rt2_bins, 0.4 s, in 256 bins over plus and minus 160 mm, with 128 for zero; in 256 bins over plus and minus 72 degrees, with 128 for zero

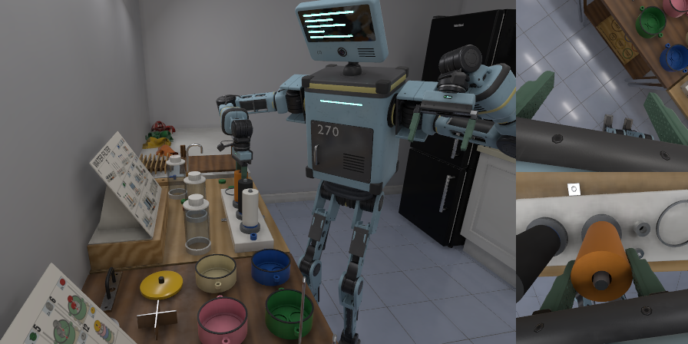R 330 -314 168, 1 -1 -100, -50 -86 0, 56. L 396 392 456, 44 -1 -90, 0 -100 1, 110. Base. Camera 1313 535 654, -75 -58 -33, -62 79 1

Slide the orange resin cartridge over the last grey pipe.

0 128 128 127 128 128 128 71 128 128 128 128 128 128 0 128 128 128
